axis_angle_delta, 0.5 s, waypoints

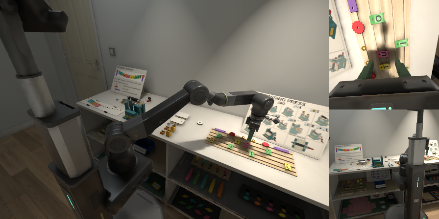R 557 -561 91, 0 0 -100, -100 4 0, 57. Base. Camera -307 -489 654, 75 45 -49, 53 -85 1

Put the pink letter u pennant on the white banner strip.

position: 0.4 -0.2 -6.4
base: 0.0 0.0 0.0
